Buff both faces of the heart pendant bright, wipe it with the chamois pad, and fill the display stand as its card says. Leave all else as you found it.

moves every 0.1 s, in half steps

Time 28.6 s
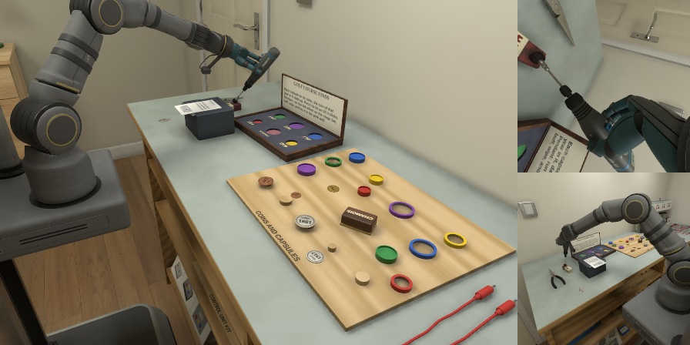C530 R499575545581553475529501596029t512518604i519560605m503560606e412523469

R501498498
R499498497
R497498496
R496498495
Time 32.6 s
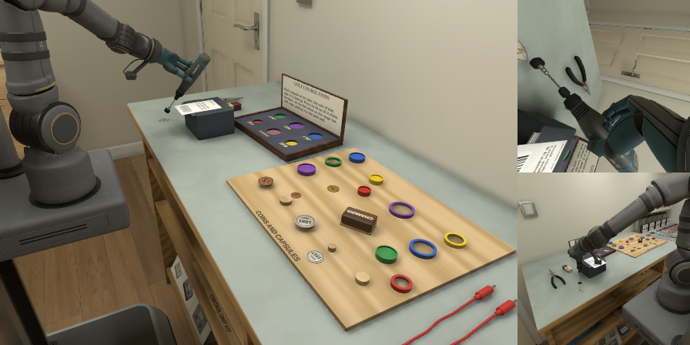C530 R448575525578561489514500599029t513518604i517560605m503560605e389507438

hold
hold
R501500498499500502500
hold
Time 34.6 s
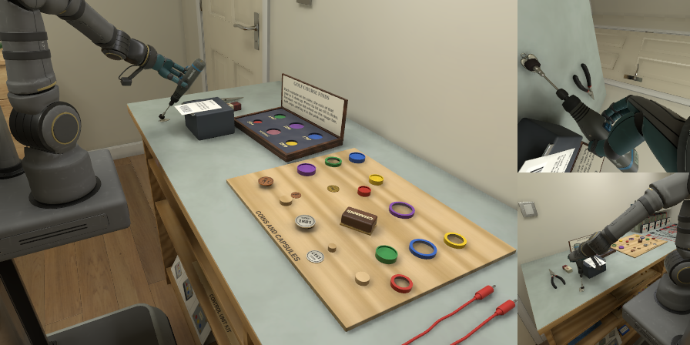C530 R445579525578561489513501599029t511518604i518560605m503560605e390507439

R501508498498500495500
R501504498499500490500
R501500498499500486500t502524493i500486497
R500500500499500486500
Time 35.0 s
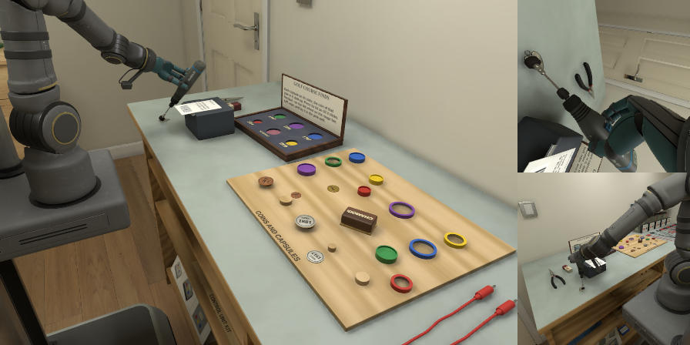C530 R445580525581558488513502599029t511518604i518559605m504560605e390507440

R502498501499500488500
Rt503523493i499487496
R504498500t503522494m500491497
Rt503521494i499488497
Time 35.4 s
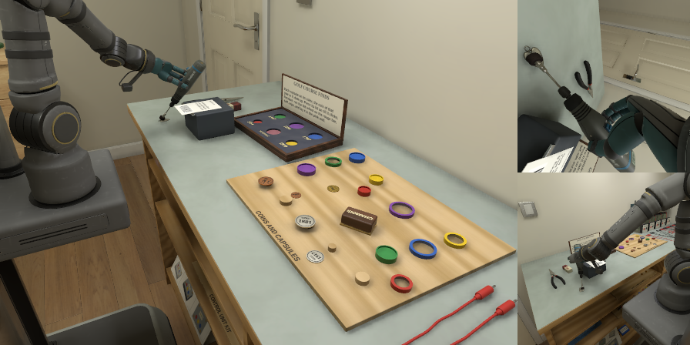C530 R445580526584554488513501599030t512518604i518559605m504561606e390507441

Rt502522494
Rt502523494i499487497
hold
hold
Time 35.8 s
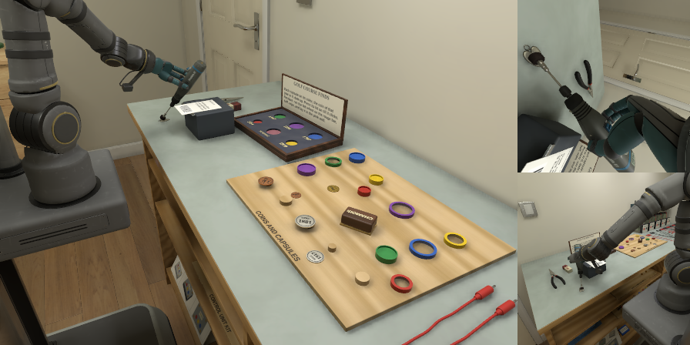C530 R445580526584554488513501599030t512518604i518560605m504561606e390507442

R499498497
hold
R496498498
R496500498
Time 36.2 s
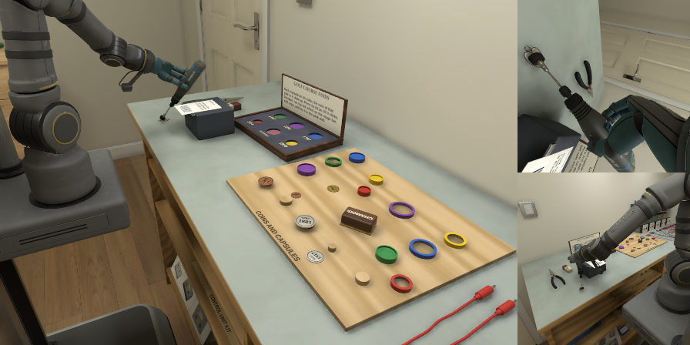C530 R445580525584554488513501599030t512518605i518560605m504561606e390507441

R496500498499500497500
hold
R499498497
Rt503522494
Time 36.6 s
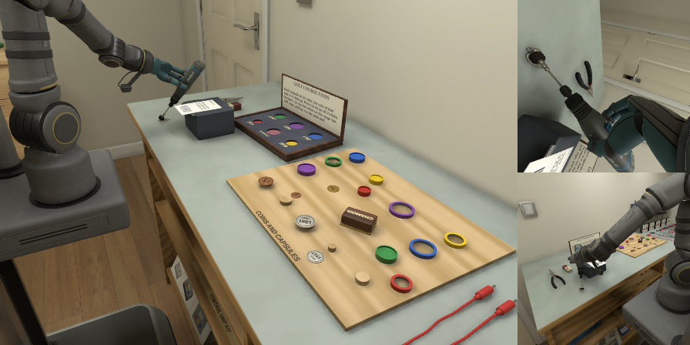C530 R444580525584553488513502599030t512518605i518560605m504561606e390507441

R501498498
R503498499
R504498500
hold
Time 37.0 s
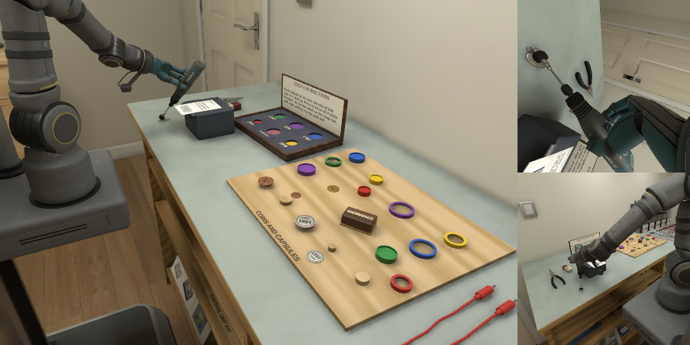C530 R444580525584553488513502599030t513518605i518560605m504560606e390507441

R504500500
hold
hold
R503498499
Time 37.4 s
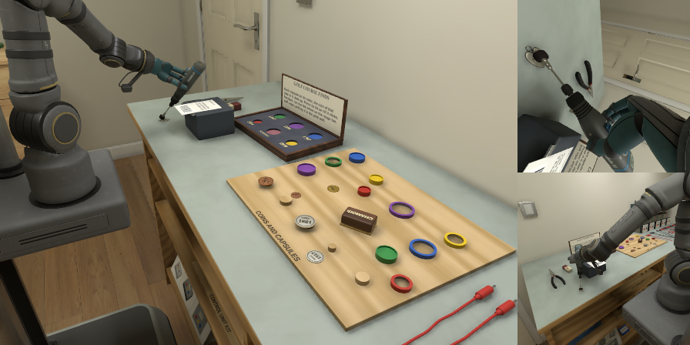C530 R445580525584553488513502599030t513518605i518560605m504560606e390507442

hold
hold
hold
Rt501523493
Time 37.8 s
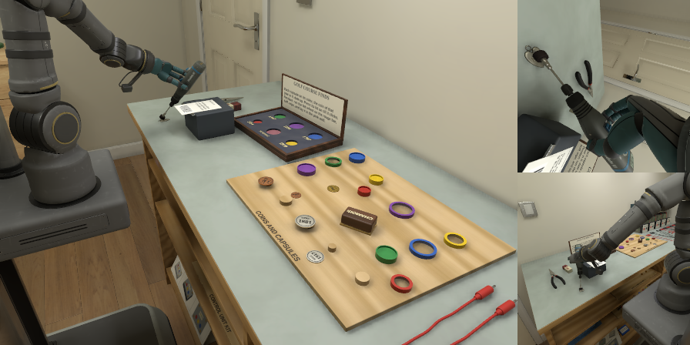C530 R445580525584553488513502599030t513518605i518560605m504560606e390507442

R501498498
hold
R503498499
R504498500i499485496
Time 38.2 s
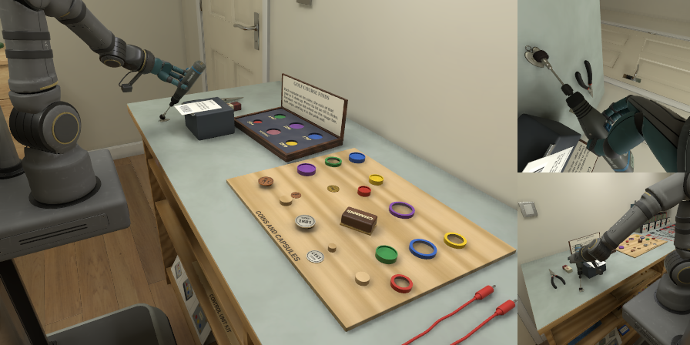C530 R445580525584553488513502599029t513518605i518560605m504560606e390507442

hold
R504498500
hold
hold
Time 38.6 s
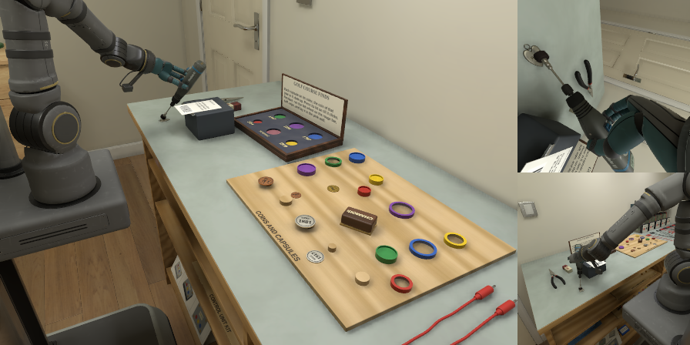C530 R445580526584553488513502599029t513518605i518560605m503560606e390507442

R501498498
hold
R497498496
hold
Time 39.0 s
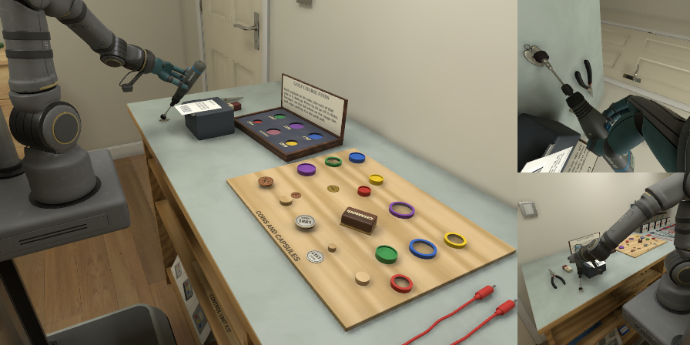C530 R445580526584553488513502599029t513518605i518560605m503560606e390507442

R497500496t500523493
R497500496
hold
R498498499
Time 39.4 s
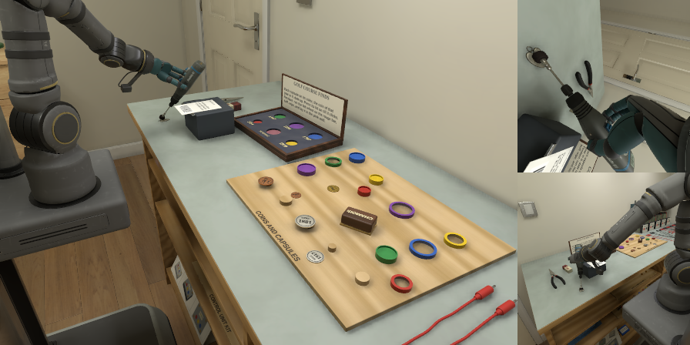C530 R444580525584553488513502599029t513518604i518560605m503560606e390507441

hold
hold
hold
R503498499
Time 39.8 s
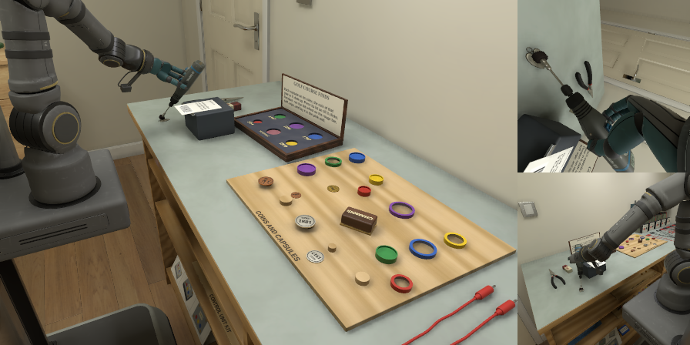C530 R444580525584553488513502599029t513518604i518560605m503560606e390507441

R504498500
R507498499
hold
R506500501
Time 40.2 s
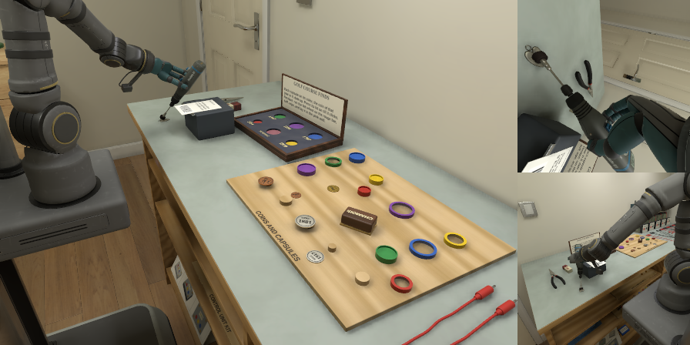C530 R445580525584553488513502599029t513518604i518560605m503560606e390507442

hold
R504500500
R503498499501500498500
hold
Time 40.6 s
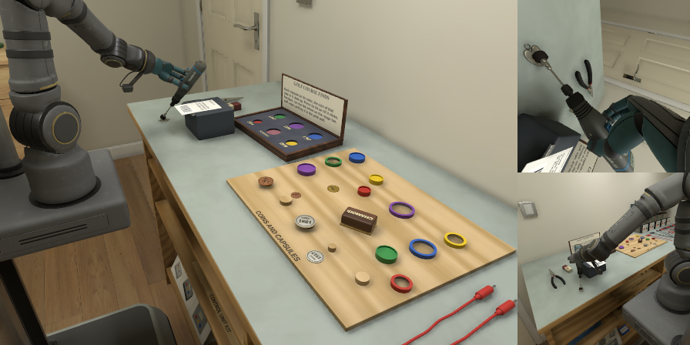C530 R445580526584553488513502599029t513518604i518560605m503561606e390507442

hold
R499498497
R497498496
hold
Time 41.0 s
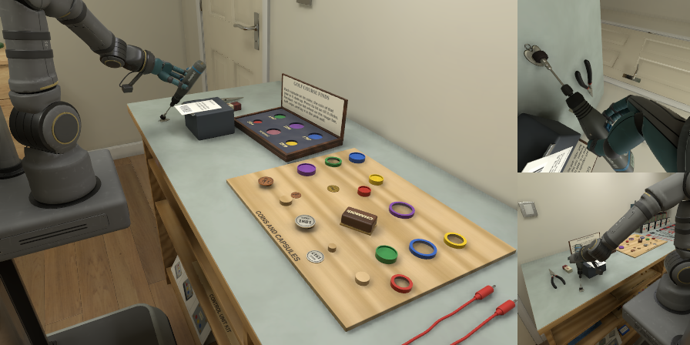C530 R445580525584552488513501599029t513518604i518560605m503561606e390507442

R496498498
hold
R496498498
hold
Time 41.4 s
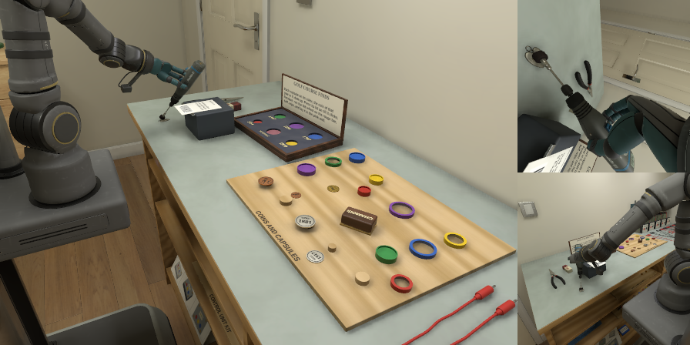C530 R444580525584552488513501599029t513518604i518560605m503561606e390507442

hold
R501500498
R503500499
hold
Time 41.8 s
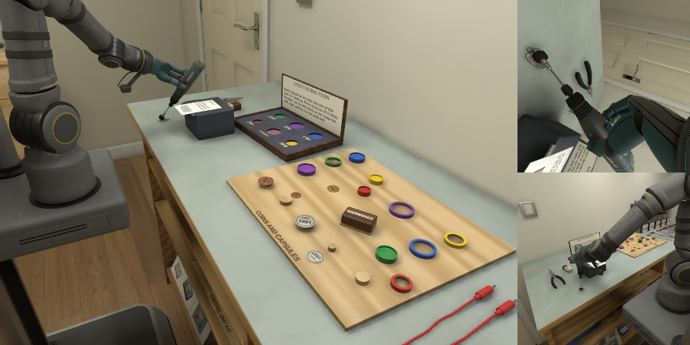C530 R444580525584552488513501599029t513518604i518560605m503561606e390507441

R504498500
R506498501
R506498501498500499500
R507498499
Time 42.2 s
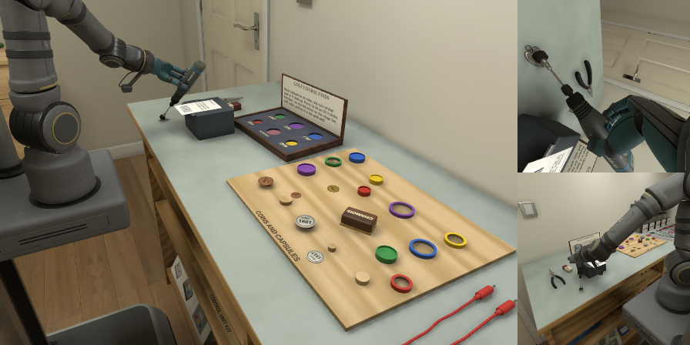C530 R445580526584552488513502599029t513518604i518560605m503561606e390507442

hold
R504498500
hold
hold
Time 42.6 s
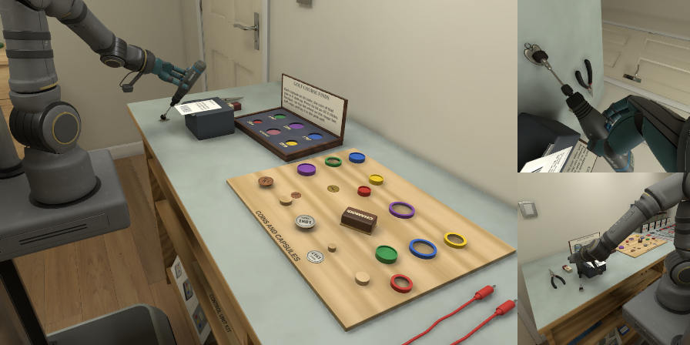C530 R445580526585552488513502599029t513518604i518560605m503561606e390507442

R501498498
R499498497501500498500
R497498496
hold
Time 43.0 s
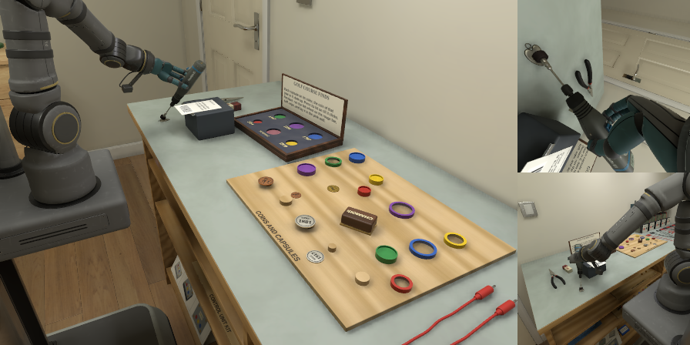C530 R445580525585551488513502599029t513518604i518560605m503561606e390507442

R497500496
R497500496
hold
R498498499
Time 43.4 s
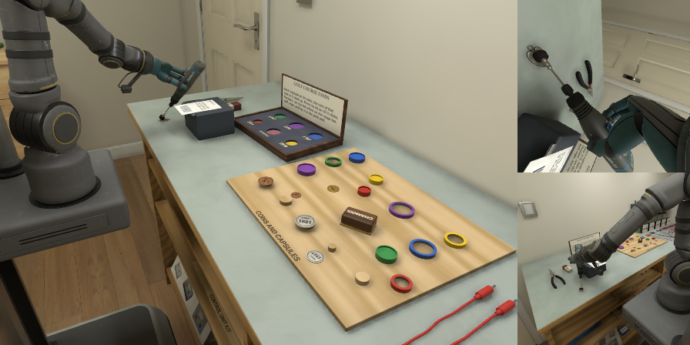C530 R444580525585551488513502599029t513518604i518560605m503561606e390507442

hold
hold
hold
R503498499
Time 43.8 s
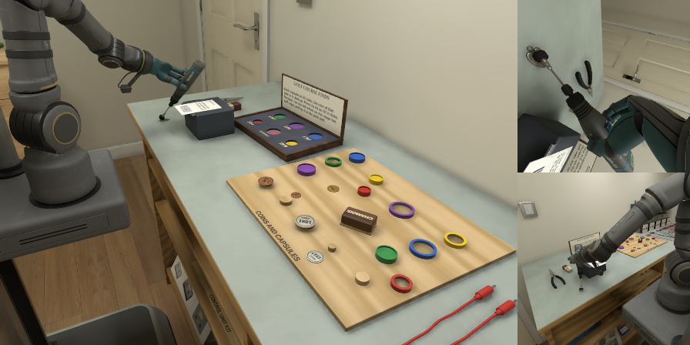C530 R444580525585551488513502599029t513518604i518560605m503561606e390507442

R505498498
hold
hold
R503500499
